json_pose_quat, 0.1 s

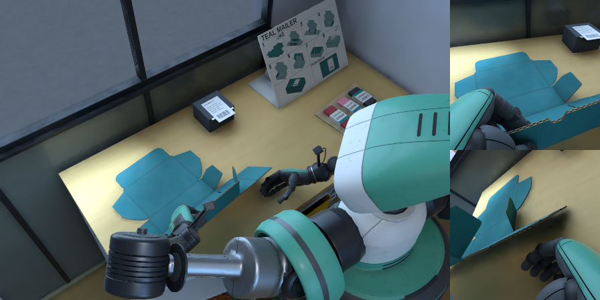R 365 -12 58, -28 93 -22, 92 20 -34, 62, tips 15 9 125, 21 86 125, 4 86 125, -13 86 122, -28 88 109. L 360 246 140, 6 -56 -83, -98 -19 6, 0, tips 16 -39 124, 21 -51 125, 5 -51 123, -12 -52 120, -27 -56 108. Base. Camera -189 484 1205, 54 -31 -78, -50 -86 0
{"right": {"position": [0.365, -0.012, 0.058], "rotation": [0.557, -0.569, -0.537, -0.278], "gripper": 0.062, "thumb": [0.015, 0.009, 0.125], "index": [0.021, 0.086, 0.125], "middle": [0.004, 0.086, 0.125], "ring": [-0.013, 0.086, 0.122], "little": [-0.028, 0.088, 0.109]}, "left": {"position": [0.360, 0.246, 0.140], "rotation": [0.209, 0.743, -0.601, 0.208], "gripper": 0.000, "thumb": [0.016, -0.039, 0.124], "index": [0.021, -0.051, 0.125], "middle": [0.005, -0.051, 0.123], "ring": [-0.012, -0.052, 0.120], "little": [-0.027, -0.056, 0.108]}, "base": [0.000, 0.000, 0.000]}

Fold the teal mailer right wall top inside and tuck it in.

{"right": {"position": [0.382, -0.002, 0.058], "rotation": [0.556, -0.572, -0.537, -0.275], "middle": [0.004, 0.085, 0.125]}, "left": {"position": [0.352, 0.244, 0.128], "rotation": [0.211, 0.743, -0.601, 0.206], "thumb": [0.020, -0.069, 0.110], "index": [0.019, -0.033, 0.115], "middle": [0.005, -0.045, 0.119], "little": [-0.027, -0.056, 0.109]}}
